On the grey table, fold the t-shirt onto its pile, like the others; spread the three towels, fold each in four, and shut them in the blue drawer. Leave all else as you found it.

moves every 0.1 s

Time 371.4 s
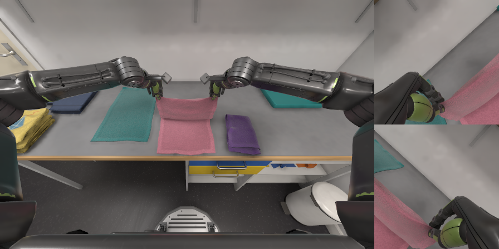C549 R529588370498599515485484598000t516538625i522552626m509552626r487547622l473549609e599541298 L466588370502599516484516402000t516462625i522447626m506447627r488453622l472452609e395540297 E500549

hold
hold
hold
hold
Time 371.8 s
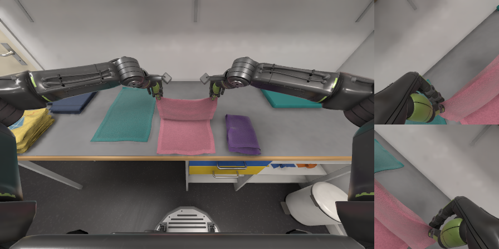C549 R529588370498599515485485598000t516538625i522552626m509552626r487547622l473549609e599541298 L466588370502599515484516402000t516462625i522447626m506447627r488453622l472452609e395540297 E500549

hold
hold
R500504494501500500500 L500504494501500500500
R499510489 L499510489
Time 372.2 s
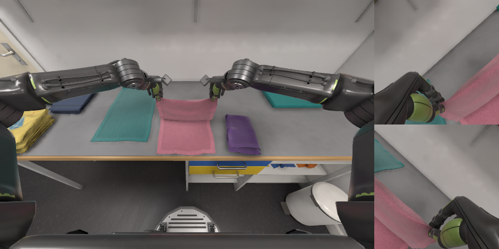C549 R528590368498599516485484597000t516538625i522552626m509552626r487547622l473549609e600542297 L466590368502599516484516403000t516462625i522447626m506447627r488453622l472452609e395540296 E500549

R499513486502499500500 L498513486502501500500
R500513486 L499513486
R500515485502500501500 L499515485502500499500
R499516485503500501500 L499516485502500499500
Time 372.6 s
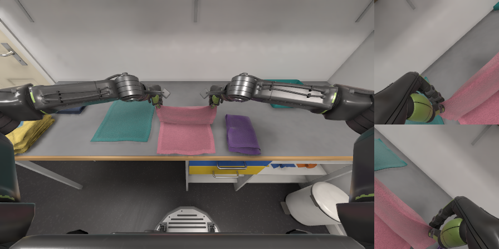C549 R528596362497598519484481597000t516538625i522552626m509552626r487547622l473549609e603546296 L465597362504598519484519403000t516462625i522447626m506447627r488453622l472452609e391544294 E500549

R499517485502499500500 L499517485502501500500
R499517484502499500500 L499517484503501500500
R500517484 L499517484
R500518484502500500500e505508497 L499518484502500500500e497510497
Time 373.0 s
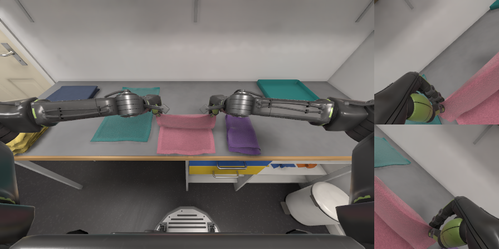C549 R528604356496598522483478596000t516538625i522552626m509552626r487547622l473549609e605551294 L465604356504597522483523404000t516462625i522447626m506447627r488453622l472452609e388549292 E500549

R500519484503500500500 L500519484502500500500e497510498
R500519484e501505499 L500518485502500500500e497511497
R500518485502500501500e503514496 L500519485502500500500e497513498
R500517486 L500518486e497513497
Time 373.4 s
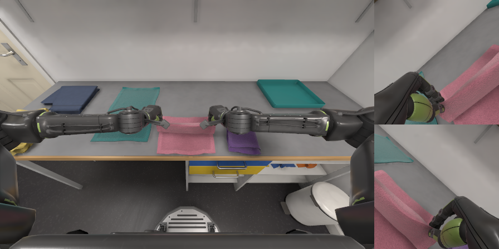C549 R528613350495597525484474595000t516538625i522553626m509552626r487547622l473549609e606555293 L465613350504597525483526405000t516462625i522447626m506447627r488453622l472452609e387554291 E500549

R501517487502500500500 L500517487502500499500e498512497
R501517489502500500500 L500517489
R500516491 L500516491501500500500
R500514492501500500500 L500514492502500500500
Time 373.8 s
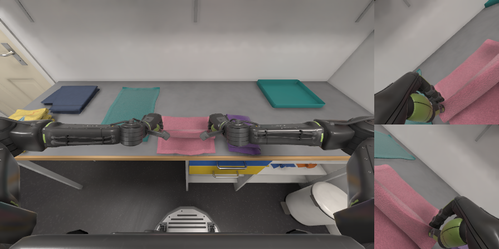C549 R528620345495596527484472595000t516538625i522553626m509553626r487547622l473549609e607561292 L465620346505596527483528405000t516462625i522447626m506447627r488453622l472452609e386559290 E500549

R500514493502500500500 L500514493
R500513493 L499513494501500500500
R500511494 L500511494
R500510495501499500500 L500510495501500500500
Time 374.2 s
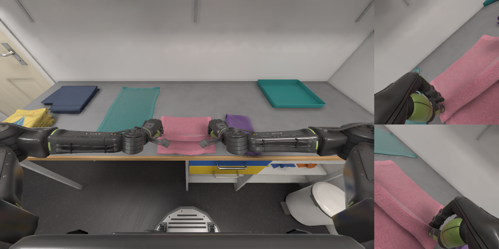C549 R528626343495596529484471594000t516538625i522553626m509553626r487547622l473549609e607566291 L465626343505596529483529406000t516461625i522447626m506447627r488453622l472452609e386564289 E500549

R500509496 L500510496
R500509497501500501500 L500508497501500500500
R500507498 L500507497
R500506498501500500500 L500506498501500500500
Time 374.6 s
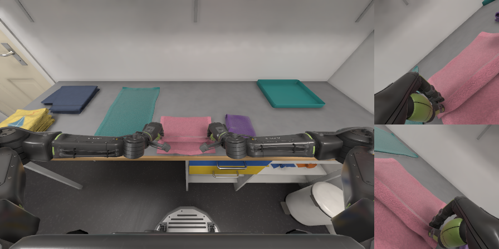C549 R528630342494595530483469594000t516538625i522553626m509553626r487547622l473549609e607569290 L465630342505595530483530406000t516461625i522447626m506447627r488453622l472452609e386567289 E500549

hold
hold
R501501499
Re499496502
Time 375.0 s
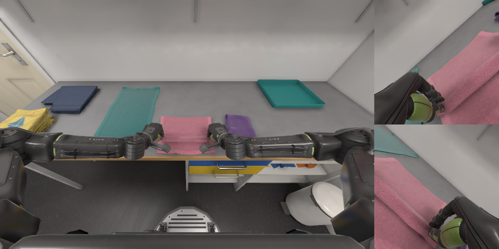C548 R528630342494595530483469594000t516538625i522553626m509553626r487547622l473549609e607569290 L465630342505595530483531406000t516461625i522447626m506447627r488453622l472452609e386568289 E500549

hold
hold
hold
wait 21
R501500500499500499500t505542475i497475487m496487492r500501500l499501500 L500500500499500500500t506456474i496527487m499515492r500499500l500498500
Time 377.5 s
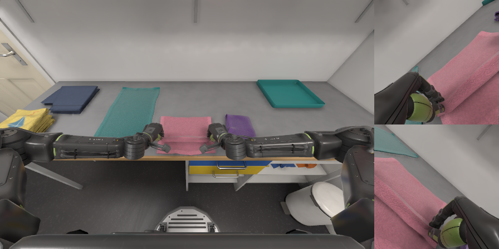C548 R528630342494595530483469594000t516538625i522553626m509553626r487547622l473549609e607568291 L465630342505595530483530406000t516461625i522447626m506447627r488453622l472451609e386568289 E500549

R501500501497500499500t502525488i498491496m496496496r499509501l499505500 L500500501498500500500t503474487i498513494m499504495r499491501l499493501
R500501502496501500500t499498498i499509499m497511499r499516501l498519501 L500500502497500501500t500503498i499491500m497488499r499481501l498482501
R500501502496501499500t500483500i500518499m499513499r500523500l499521501 L500500502496500501500t498517500i499482500m497484499r499479501l500477500e503493505
R500500501496500499500t500480501i500519499m499517500r501518500l501518500 L500500501496500500500t499520500i498480500m498483500r501487499l501482499
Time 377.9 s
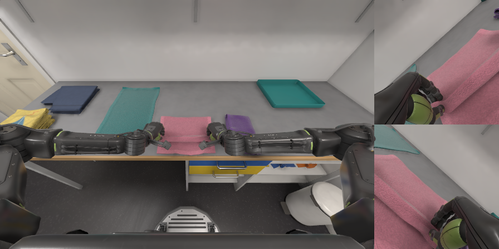C549 R528631343496597525484475595016t516534623i521565625m505564625r487566622l471567611e606567292 L465630343505597525483525405019t516468624i521435627m505434626r487434623l471432610e387566290 E500549

R500499500496500499500t500478501r501509499 L500499500496500500500t499521500i499486498r501491499
R501500499496500499500t499484500i500504500m499506500r500503499l501505499 L501499500496500501500t499509500i500496499m499496500r501495499
R500500500495500499500t499490499m500501500 L501499500495500501500t500501500
R500500499493500499500r500501500 L501499499493500501500t500497500
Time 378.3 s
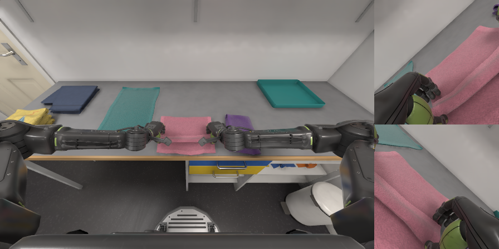C549 R528631343497598517483483597043t515514623i521573625m504572625r487572621l472574610e605565293 L465631343503598517483518403039t515481624i521427626m504427626r488428622l472426609e388564291 E500549

R499499498492499499500t500499500i500499500 L501499498491500502500t500497500i500501500m500501500
R499499494490500498500t500506501 L501499494490500502500
R500499491489500498500i500498500m500499500r500497500l500496500 L500500491489500502500
R500500488491500498500t501521497i500490498m500495499r500495500l500495500 L500500489491500501500
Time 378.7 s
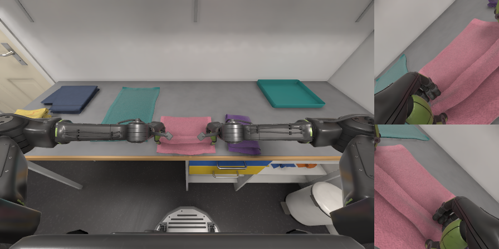C549 R528631339500600502483498598038t515519624i521571625m504572625r487571622l472573609e604562294 L465631340500600502483502402036t515479624i521428625m504428626r488428622l472426609e389560293 E500549

R500499486493500499500t503533490i500482495m500490497r500494500l500494500 L500499486494500501500
R500499483495500499500t503529491i500483496m500490498r500494500l500495500 L500499483495500501500e501494501
R500499482496500499500t499488503i500509502m500505501r500505500l500505500 L500499481496500501500
R500500480496500499500t498476506i500515503m500509502 L501499480496500501500
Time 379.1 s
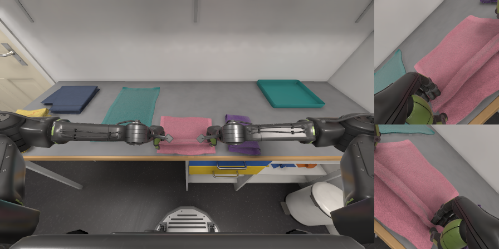C549 R528632332501600495483506598017t516534622i521564624m504568624r487569622l472571610e604561294 L465632332499600495483495402036t515479624i521428625m504428626r488428622l472426609e389558293 E500549

R500500480496500499500t497474505i500516502m500510502e503498499 L500499480496500501500
R500499481497500500500t499491502i500508501r500502500e501498499 L500499481496500501500
R500499483496500500500t500501500e501498499 L500499483496500500500
R501499486496500499500i500499500e500498500 L501499487497500500500
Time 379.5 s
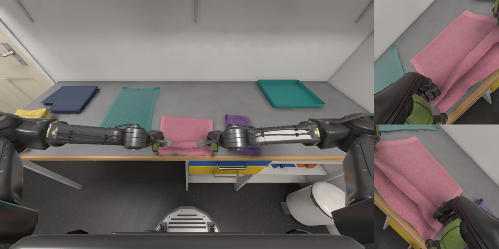C549 R528631325502599489483511598042t515519625i521577626m504576626r487573622l472575609e605560294 L465631324498599489483489402036t515479624i521428625m504428626r488428622l472426609e388558292 E500549

R500499489497500499500i500498500m500498500 L501499490497500501500
R500497493498499499500i500497500 L501496493498501501500
R500493496498498500500t500501500i500496500m500497500 L500492496499502500500
R500487497499497500500i500496500m500497500 L500487497499503500500
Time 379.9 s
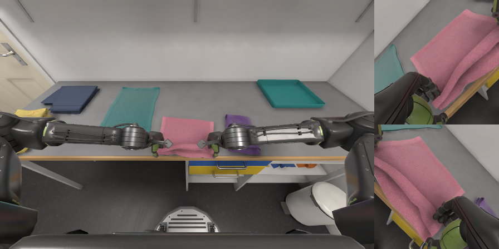C549 R528629322503599486481514597038t515521624i521573626m504574626r487573622l472575609e605559294 L465629322497599486481486403036t515479624i521428625m504428626r488428622l472426609e388557292 E500549

R500481497500497500500 L500481497500503500500
R500477498500498500500 L500478498500502500500
R500477499500498500500 L500477498500502500500
R500478499500498500500 L500477499500502500500
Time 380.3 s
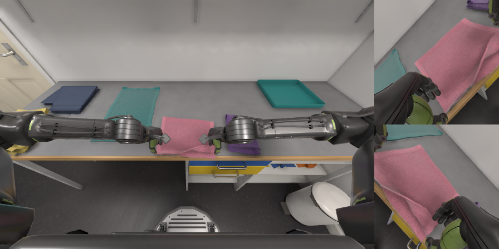C549 R528620321503599486478514596036t515522624i521572626m504572626r487573622l472575609e607554293 L465620321497599487477486404036t515479624i521428625m504428626r488428622l472426609e386553291 E500549

R500480499500498500500e502486499 L500480498500502500500e497486497
R500487499 L501488499
L500495499
hold
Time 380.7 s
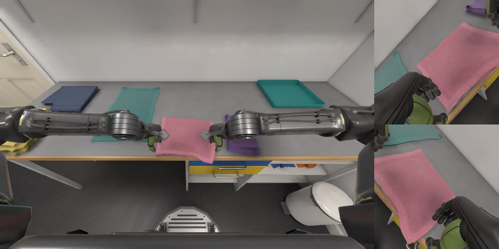C549 R528616321503599486476514596036t515522624i521572626m504572626r487573622l472575609e607551292 L465616321497599486476486404036t515479624i521428625m504428626r488428622l472426609e386549290 E500549

hold
hold
hold
L501500500
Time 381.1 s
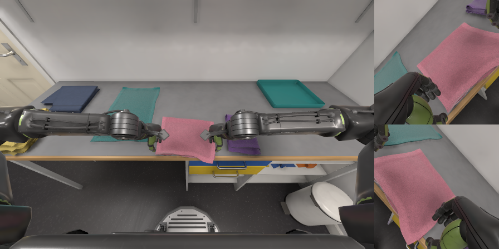C549 R528616321503599486476514596036t515522624i521572626m504572626r487573622l472575609e607551292 L465616321497599487476486404036t515479624i521428625m504428626r488428622l472426609e386549290 E500549

hold
hold
hold
B504500500
B514499500
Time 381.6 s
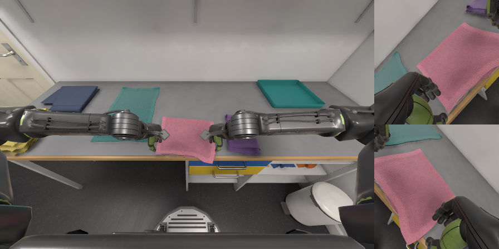C548 R528616322503599487476514596036t515522624i521572626m504572626r487573622l472575609e607551293 L465616322497599487476486404036t515479624i521428625m504428626r488428622l472426609e386549291 E500549

R500500501 B527499500
B535499500
B533499499
B523499499
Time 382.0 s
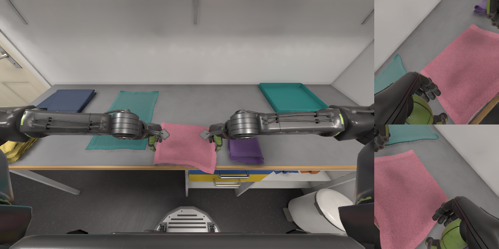C549 R528617321503599486476514596035t515522624i521572626m504572626r487573622l472575609e607551291 L465617322497599486476486404036t515479624i521428625m504428626r488428622l472426609e386549289 E500549

hold
hold
hold
hold
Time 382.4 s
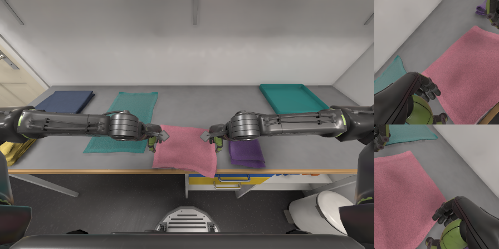C548 R528616321503599487476513596035t515522624i521572626m504572626r487573622l472575609e607551293 L465616321497599487476487404036t515479624i521428625m504428626r488428622l472426609e386549291 E500549

hold
hold
hold
hold
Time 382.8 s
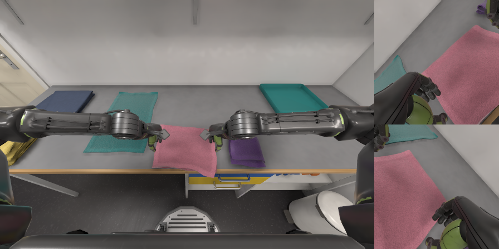C549 R528616321503599486476514596035t515522624i521572626m504572626r487573622l472575609e607551292 L465616322497599486476486404036t515479624i521428625m504428626r488428622l472426609e386549290 E500549

hold
hold
R497499505501496500500t500498500i500502500m500502500r500502500l500502500 L502499498501504500500t500502500i500498500m500498500r500498500l501497500
R494500512501492501500 L505500497501509499500
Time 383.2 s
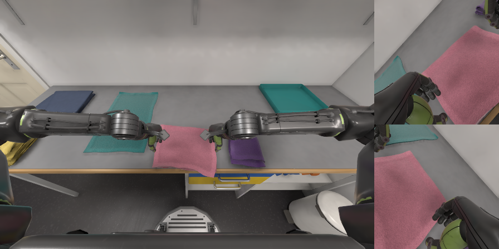C548 R527616323504599487474514596036t515521624i521572626m504573626r487573622l472575609e607551293 L465616321496599487474487404037t515479624i521428625m504428626r488427622l472425609e386549290 E500549

R493500515501490501500 L507500495501512499500
R492499515501489501500 L508500494501512499500
R491499515502488501500 L509500493501513499500
R490500516502487501500 L509500493502515499500
